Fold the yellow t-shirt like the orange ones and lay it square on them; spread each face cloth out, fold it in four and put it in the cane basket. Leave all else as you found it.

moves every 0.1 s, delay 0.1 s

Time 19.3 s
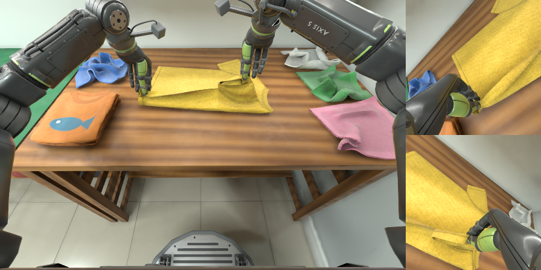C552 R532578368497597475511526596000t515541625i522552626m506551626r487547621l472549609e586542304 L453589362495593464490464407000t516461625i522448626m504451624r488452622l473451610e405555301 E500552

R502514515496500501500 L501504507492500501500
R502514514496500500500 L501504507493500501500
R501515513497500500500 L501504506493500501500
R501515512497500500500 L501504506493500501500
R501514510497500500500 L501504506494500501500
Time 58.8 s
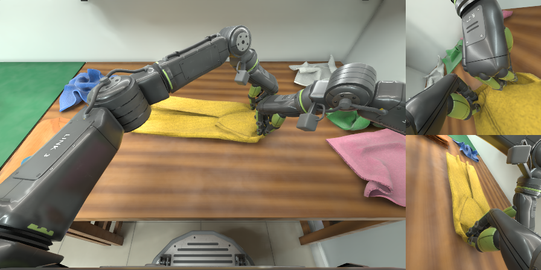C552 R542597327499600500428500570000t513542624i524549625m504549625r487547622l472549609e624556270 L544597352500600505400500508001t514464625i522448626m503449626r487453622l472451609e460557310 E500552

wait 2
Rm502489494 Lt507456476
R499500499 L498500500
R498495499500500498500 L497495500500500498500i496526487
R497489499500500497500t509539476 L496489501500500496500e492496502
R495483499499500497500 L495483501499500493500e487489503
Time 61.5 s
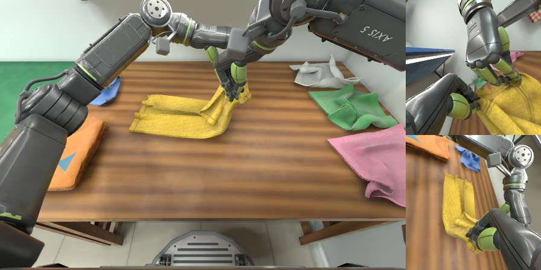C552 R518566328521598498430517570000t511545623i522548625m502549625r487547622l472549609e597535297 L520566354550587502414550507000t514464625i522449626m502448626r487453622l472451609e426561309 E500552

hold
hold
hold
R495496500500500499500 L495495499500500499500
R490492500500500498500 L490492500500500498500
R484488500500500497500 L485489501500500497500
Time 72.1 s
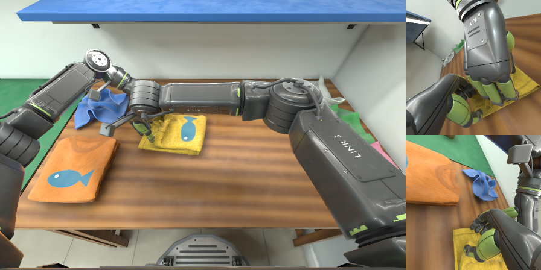C552 R453614335510600499429508570036t515521625i521572625m504573625r487573622l472574609e543559310 L456613360513599504401513507037t515479624i521427625m504427625r488427622l472425609e400573294 E500552

R486499499501500503500 L487499501500500503500
R487500499500500503500 L486499500500500503500
R488500499500500502500 L487499500
R489499499501500502500 L489499501500500502500
R491498499501500502500 L491498501
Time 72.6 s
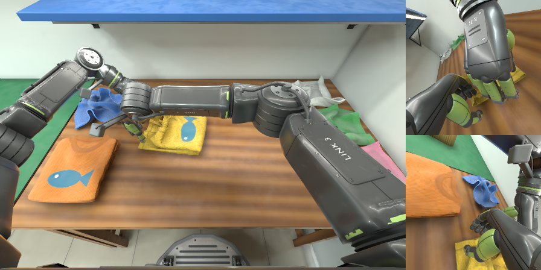C552 R445614335505600499428504570036t515521625i521572625m504573625r487573622l472574609e537560309 L448613361509600505401508507037t515479624i521427625m504427625r488427622l472425609e398572293 E500552

R493498499500500502500 L493498500
R494495498500500502500 L493495500
R494492497500500502500 L494492500
R494488497501500502500 L495489499
R496485496 L496487499
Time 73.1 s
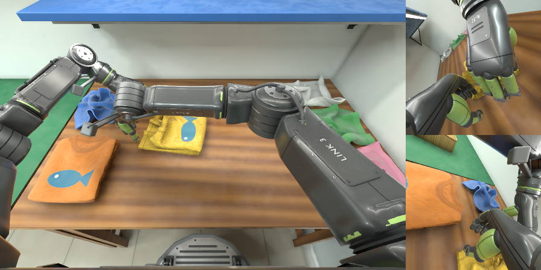C552 R441612335502600499428502570036t515521625i521572625m504573625r487573622l472574609e534560308 L443611361508600504401507508037t515479624i521427625m504427625r488427622l472425609e398570293 E500552

R497485496500500501500 L497486499
R498486496500500501500 L499487499
R500488497 L500489499
R500491497 L500492499
L500495499
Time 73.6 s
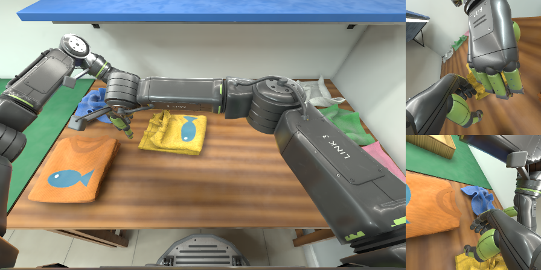C552 R439605333500600500428500570036t515521625i521572625m504573625r487573622l472574609e534557309 L442605361508600504401507508037t515479624i521427625m504427625r488427622l472425609e397568293 E500552

hold
hold
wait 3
R506498499t500511500i500489500m500490500r500489500l500489500 L505498499501500499500t500489500i500509500m500510500r500511500l500511500
R511497500t500513500i500488500m500488500r500488500l500488500 L510497498500500496500t500488500i500511500m500512500r500512500l500512500
R516496501t500512500i500488500m500488500r500488500l500489500 L515496498500500494500t500488500i500511500m500512500r500512500l500511500e502502502
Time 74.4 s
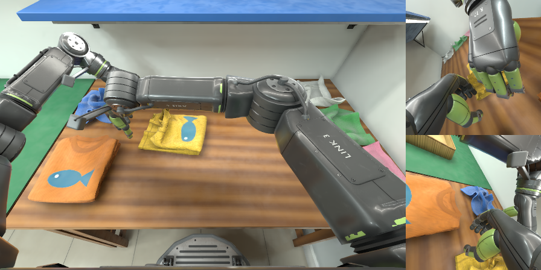C552 R439605333500600500428500570032t515523625i521570626m504571625r487571622l472572609e534556309 L442605362508600505401508508033t515477624i521429625m504429625r488429622l472428609e397568293 E500552

R519496500500501501500t501510497i500495498m500498499 L519496498500500493500t500496499i500502500m500501500r500505500l500504500e502502501
R521497500t500503500i500497500m500497500 L520496498500500493500t502483494i500508497m500504498r500503500l500502500
R521498500t501511496i500494498m500497499 L520497497499500493500t500495498i500502499m500502499
R521498500t502521491i500487496m500492498 L520498497499500494500t502484494i500509497m500507498
R521498500t500503499i500498499m500499499 L520498497500500496500t503477488i499514495m500508497
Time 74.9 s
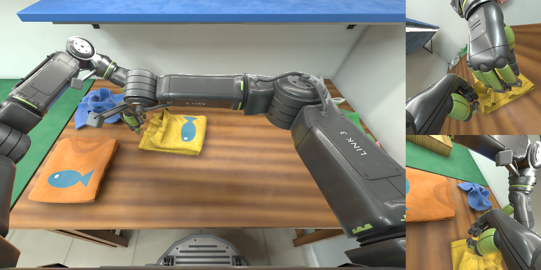C552 R450604334499600500429499570001t516541622i521556624m504558625r487559622l472561609e546556311 L453603361522598504403521507001t516458621i521442624m504441624r488441622l472439609e399571294 E500552

R521498499t501507497i500496498m500498499 L521498497t504472484i499516493m500509496
R522499498t500490504i500504502m500503502 L521499497500500498500t499513505i500495502m500496502
R522500498 L522499497t500513505i501497502m500496503
R522500498i500503501e520504500 L521499497500500498500t499515505i501498502m500495503
R522500498e520505499 L521499497e506502504
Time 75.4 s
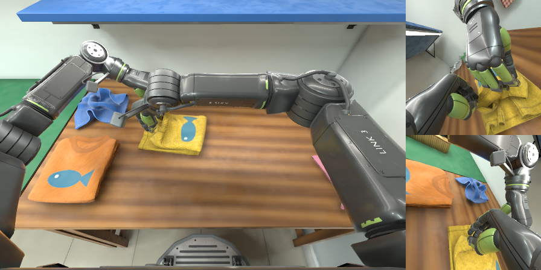C552 R460604334500600500429499570003t515539623i521558625m504558625r487559622l472561609e555556312 L463603360526597503404525507001t515458622i520441625m504444624r488441622l472439609e401572295 E500552

R522500498 L521500496e506499503
R520499499 L521498497501500499500t500500501i500501500
R520503498 L520503496
R519503498 L519502497500500500500
R519504498 L520503496500500502500
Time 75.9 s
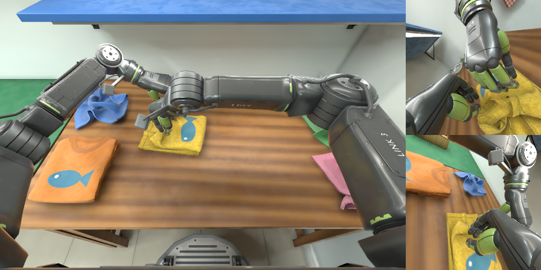C552 R471605333500600500429500570007t515536625i521558625m504558625r487559622l472561609e566557311 L474604358527596504404527507008t515465624i521441626m504442625r488441622l472439609e404574297 E500552

R518508499 L520507496501500505500
R517511499 L519511496501500508500
R512514499 L514514497501500510500
R506515499 L507514498501500510500
R496513500 L497513499501500508500
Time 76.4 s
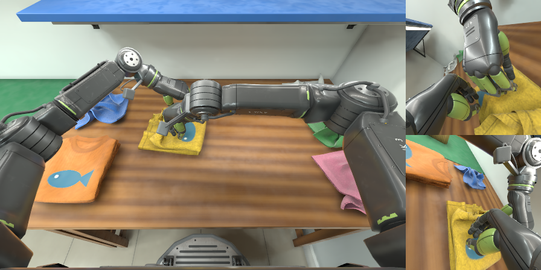C552 R480610333500600500429500570007t515536625i521558625m504558625r487559622l472561609e574560309 L483609357517599504402516508008t515464624i521441626m504442625r488441622l472439609e409574300 E500552

R488511501 L488510500500500506500
R482506501 L483505501500500504500
R481502501 L481501501e491496496
R481499500 L480499501
R481499500 L479498502
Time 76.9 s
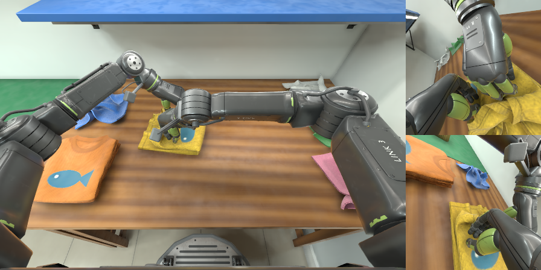C552 R473615334500600500429500570007t515536625i521558625m504558625r487559622l472561609e568563310 L477614358507600505401506508008t515464624i521441626m504442625r488441622l472439609e408573299 E500552

R480499501 L479498502
R480499500 L480498501
R480499500 L480498501
R481498500 L481498501
R481498499 L482498501
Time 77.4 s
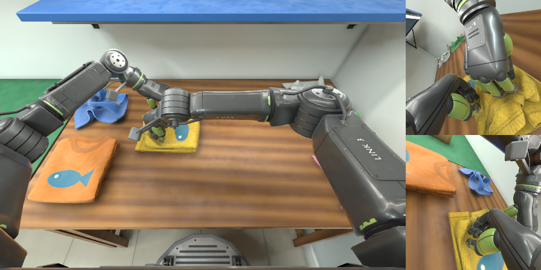C552 R462615334500600500429500570007t515536625i521558625m504558625r487559622l472561609e557563311 L465613359507600505401507508008t515464624i521441626m504442625r488441622l472439609e403572296 E500552

R481498499 L481498501
R480499499 L481498501
R479499499 L480498502
R479499499 L479499502
R479499499 L479499501e494495497
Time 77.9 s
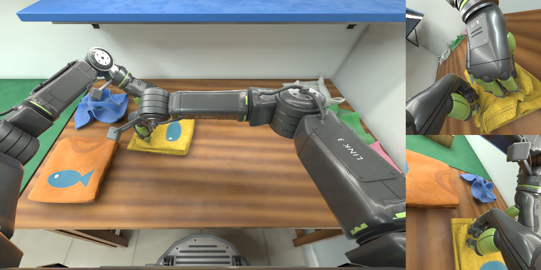C552 R451615334500600500429500570007t515536625i521558625m504558625r487559622l472561609e546563310 L454613360507600505401507508008t515464624i521441626m504442625r488441622l472439609e400572294 E500552

R482498498 L482499501
R485497498 L485497502
R488492498 L489493501500500499500
R491487498 L491489500500500497500
R493483497 L493486500500500497500
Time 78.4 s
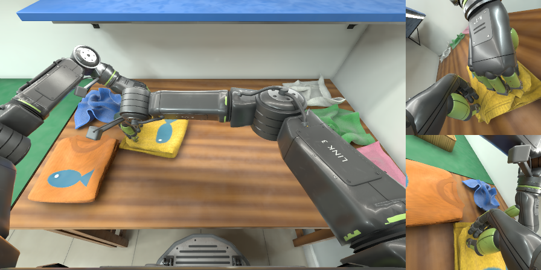C552 R442614334500600500429500570007t515536625i521558625m504558625r487559622l472561609e536562309 L445612361508600505401507508008t515464624i521441626m504442625r488441622l472439609e398570293 E500552

R496482497 L495486501500500497500
R498484497 L497488500500500497500
R500488498 L499491500500500498500
R500493498 L500494499
hold
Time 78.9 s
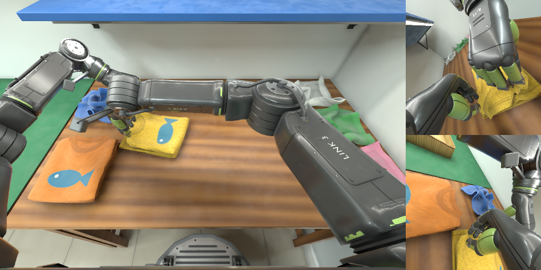C552 R439606333500600500429500570007t515536625i521558625m504558625r487559622l472561609e534558309 L442606362513599505401513508008t515464624i521441626m504442625r488441622l472439609e397568293 E500552

R501499499
hold
hold
R505498500t500494500i500505500m500506500r500506500l500505500 L495498497500499499500t500506500i500495500m500495500r500495500l500495500
R509497502t500482500i500517500m500517500r500513500l500514500 L488498495500498499500t500518500i500483500m500483500r500488500l500484500
R513497503500499500500t500472500i500524501m500524500r500526500l499525501e512505502 L482497491500497500500t500518500i500483500m500483500r500482500l500484500
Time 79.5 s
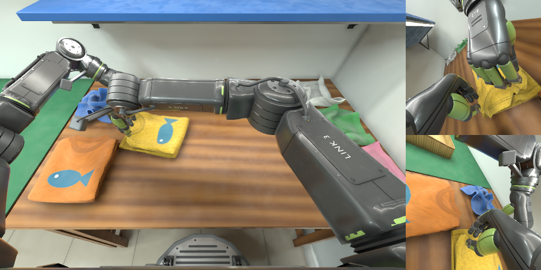C552 R440606333500600500429500570013t515533625i521561625m504561625r487562622l472564609e534557309 L440606361514599505401514507013t515467624i521439626m504439625r488439622l472436609e396568292 E500552

R515497503t500465500i500535500m500534500r500533500l498530497e512503503 L478495488500496500500m500487500l501488500
R517497504t500473499i500530499m500528500r500528500l500523495e514500503 L476494487500495500500m500495500
R516498504t500482498m500520499r500517499l502513495 L477494486499494500500
R515497504r500510499l502508496 L480492486499493500500
R515500504l501505497 L482495485499493500500
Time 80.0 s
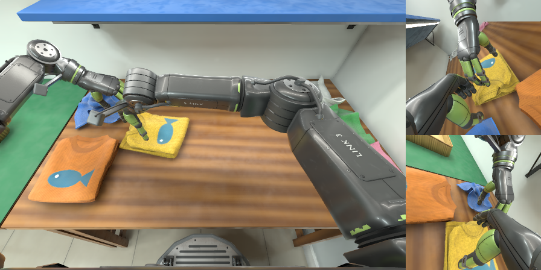C552 R448605336500600500428500570094t515493624i521603625m504602625r487600622l472598606e542558310 L428604356514599506401514498045t515483624i521423626m504423626r488422622l473421609e387568284 E500552

R514499504l500504498 L483493485500492500500
R513499505t500499500 L485492483500491500500
R512500504 L486492482499490500500
R512501504 L487491482498489500500
R512502505 L488490481498487501500
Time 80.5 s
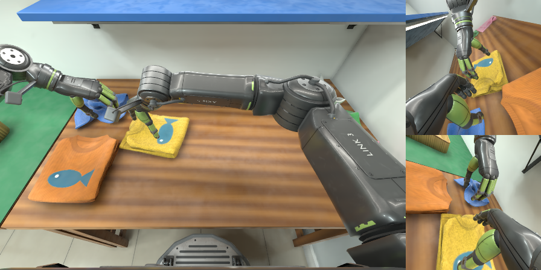C552 R454605339500600500428500570096t515490623i521603625m504604625r487605621l472603603e549558311 L419600347513599507403514481045t515483624i521423626m504423626r488422622l473421609e378566271 E500552

R511503505 L489489480498486501500
R510504504 L490489478498486501500
R510504504 L491489478498485501500
R509504504 L493490480498486501500
R507504504 L495490482498487501500
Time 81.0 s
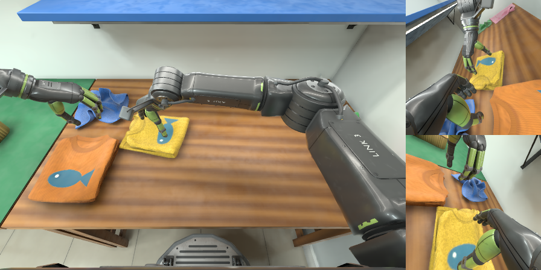C552 R460608342500600500428500570096t515490624i521603625m504604625r487605621l472603603e553559312 L412595336509599506411511455045t515483624i521423626m504423626r488422622l473421609e370560255 E500552

R505503503 L497492486498490500500
R504502501 L499494490499493500500
hold
L501498498500499500500
L501499499
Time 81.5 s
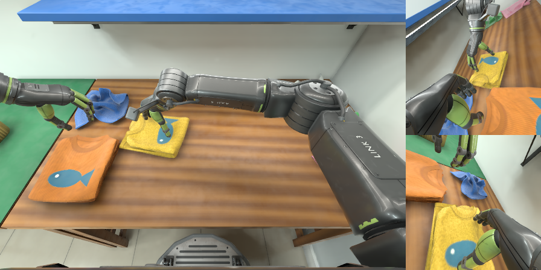C552 R461610343500600500428500570096t515490624i521603625m504604625r487605621l472603603e555560312 L411592331508600505418509443045t515483624i521423626m504423626r488422622l473421609e367556246 E500552

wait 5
R501499500
hold
hold
hold
R500501499
R500503499
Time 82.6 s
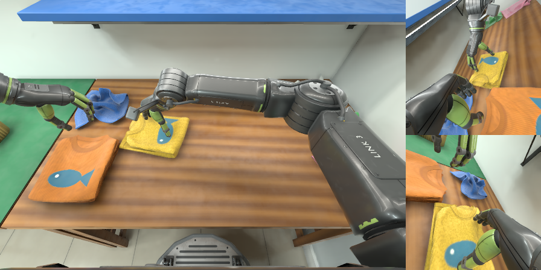C552 R461610343500600500428500570096t515490624i521603625m504604625r487605621l472603603e555560311 L411593331508600505418509443045t515483624i521423626m504423626r488422622l473421609e367556246 E500552

R500505499
R499507499
R498508499
R498508499
R499507499
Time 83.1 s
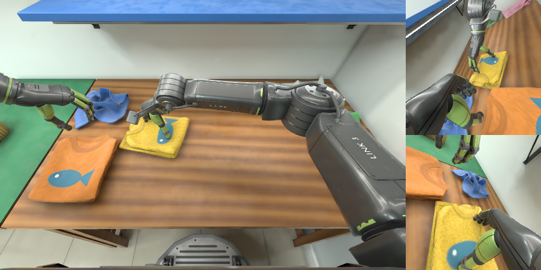C552 R461613343500600500428500570096t515490624i521603625m504604625r487605621l472603603e554562311 L411593331508600505418509443045t515483624i521423626m504423626r488422622l473421609e367556246 E500552

R500506500
R500504500
R500503499
hold
R501500499
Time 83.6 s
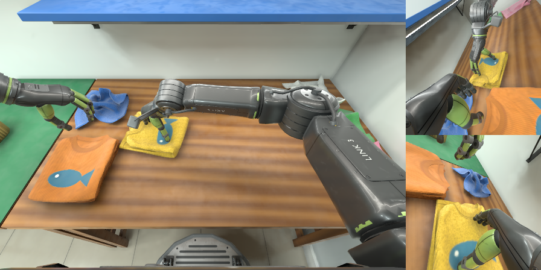C552 R460616344500600500428500570096t515490624i521603625m504604625r487605621l472603603e553564311 L411593331508600505418509443045t515483624i521423626m504423626r488422622l473421609e367556246 E500552

hold
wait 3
R505500498
R510500496500502500500i499500500
R514500493500504500500i499498500
R516500492500505500500i499497501m500500501
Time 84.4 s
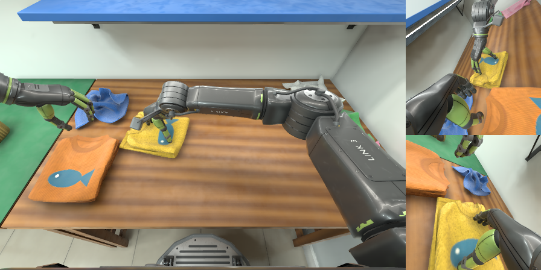C552 R463617342500600500430500572096t515490624i521603625m504604625r487605621l472603603e557564311 L411593331508600505418509443045t515483624i521423626m504423626r488422622l473421609e367556246 E500552

R516500492500506500500i500500501
R513500491500507500500
R510500490500507500500i501501500
R509500491500508499500m500498500
R508499491500509500500
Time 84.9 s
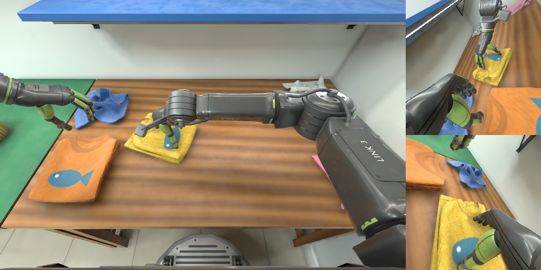C552 R469617338499600501439499579096t515490624i521603625m504605626r487605621l472603603e561565311 L411593331508600505418509443045t515483624i521423626m504423626r488422622l473421609e367556246 E500552

R508499491500509500500
R508499490499510500500i500501500m500498500
R507499490499510500500e498506499
R506499491500510500500m500498500
R505500491500511499500m500498500
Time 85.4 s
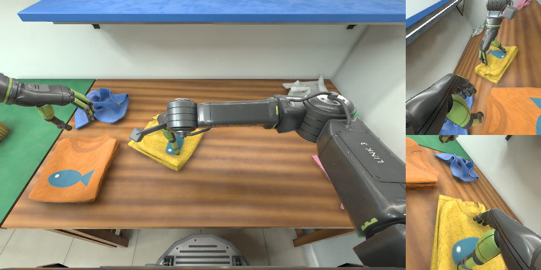C552 R473617334499600500454500589096t515490624i521603625m504604625r487605621l472603603e562566310 L411593331508600505418509443045t515483624i521423626m504423626r488422622l473421609e367556246 E500552

R505500490500511499500
R505500490500511500500
R505500490500512500500
R505499490499511500500
R504499491500511500500
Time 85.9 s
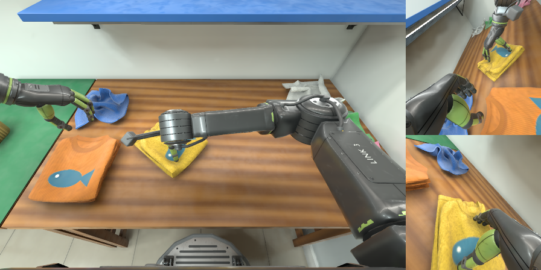C552 R475617329500600501475499597096t515490624i521603625m504604625r487605621l472603603e560568310 L411593331508600505418509443045t515483624i521423626m504423626r488422622l473421609e367556246 E500552

R504500491500511500500i500502499
R504500491500511500500
R504499491499510500500
R504499490499510500500e491496501
R503500490500510500500e489490502
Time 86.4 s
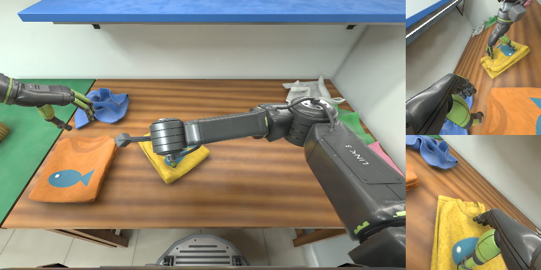C552 R477617324500600500494500600096t515490624i521601626m504603625r487605621l472603603e556569310 L411593331508600505418509443045t515483624i521423626m504423626r488422622l473421609e367556246 E500552

R503500491500510500500i500505498e488487502
R503499491500511500500e488487502
R504499491499511500500m499499500e489485502
R503500491499510499500i500505498e488488501
R503500491500510499500e489495500
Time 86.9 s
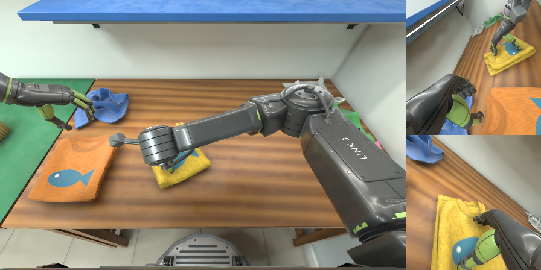C552 R478617320500600500514500599096t515490624i521602625m504603625r487605621l472603603e551562311 L411592331508600505418509443045t515483624i521423626m504423626r488422622l473421609e367556246 E500552

R503499491500510500500i500506497
R503499491500510500500
R503500491500510500500
R502500491499510500500
R502499491499510500500i501504498
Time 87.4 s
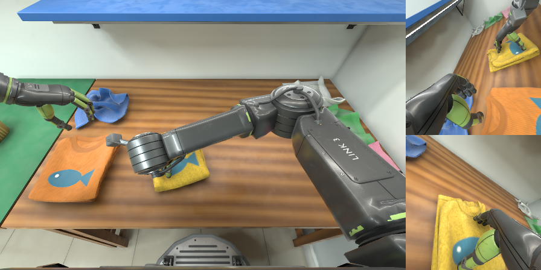C552 R479617315500600501533499594096t515490624i521604625m504604625r487605621l472603603e545562311 L411592331508600505418509443045t515483624i521423626m504423626r488422622l473421609e367556246 E500552

R502500491500510500500i501504498m500499501
R502500492500510500500i501505498e490502498
R501500492500510500500e490495499
R501500493500508500500i500505497m500499500e492491500
R501499495500506500500i500505497e494493500
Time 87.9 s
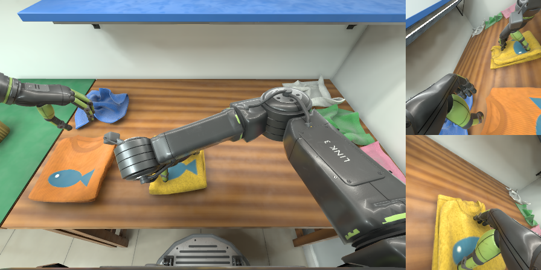C552 R480617311501600501550499587096t515490624i521605625m504604626r487605621l472603603e540563310 L411593331508600505418509443045t515483624i521423626m504423626r488422622l473421609e367556246 E500552

R501499496499504500500i500505497e496495500
Ri500505497e498497500
R501500499500501501500i500505497m500498500
hold
hold
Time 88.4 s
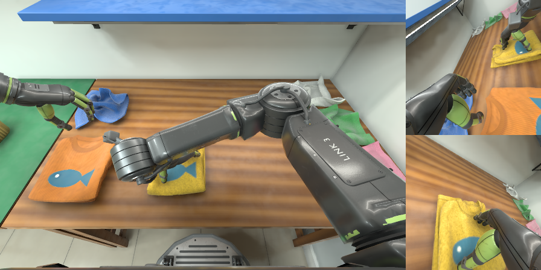C552 R480617310500600500554500584096t515490624i521606624m504604625r487605621l472603603e539561310 L411592331508600505418509443045t515483624i521423626m504423626r488422622l473421609e367556246 E500552

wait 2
R501491499500499500500t500508501i500497499m500493500r500494500l500496502 L505500499499497500500i500499500
R502482499t500515501i500488501m500487500r500488500l500491504e499486501 L510501499497495500500
R503480501500497500500i500487501m500488500r500488500l500492504e503482502 L516502499496493500500
R504482502500495500500t500511500i500485501m500488500r500488500l500494503 L521502499496492500500
R507487503500493501500t500511499i500486500m500488500r500488500l500488502 L523503499497491500500
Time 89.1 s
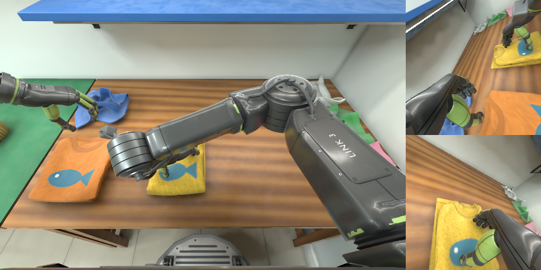C552 R481611311500600500551500586074t515504625i521594625m504592625r487593621l472595607e541555311 L416594331508600501423506436045t515483624i521423626m504423626r488422622l473421609e368557248 E500552

R509491504500490502500t500511500i500487500m500488500r500488500l500490502 L523503500497492499500
R510493506501488503500t500505500i500495500m500495500r500495500e522486503 L522502499497492499500
R512494508501487503500t500504500i500495500m500496500r500495500l500495500e526478502 L522502499498492499500
R513496509500485503500t500507499i500496500 L522503499498493499500e502503508
R514496509500484504500t501523496i500487499m500493499 L522504498497494499500e502501509
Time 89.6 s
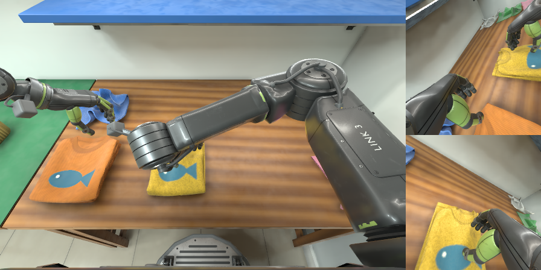C552 R485607314496600501535500594051t515514624i521581625m504580625r487580622l472583609e550548312 L426596331509600497433504426045t515483624i521423626m504423626r488422622l473421609e368558251 E500551

R514495510500483505500t500506500i500496500m500498500 L522501499498494499500
R514497510500483504500t500494501i500502500m500501500 L523503498498494498500
R513497511500483504500 L523504498498493498500
R512497510500484504500m500501500 L523504498498493499500
R511497510499485504500t500497500e534507491 L524504498498494499500
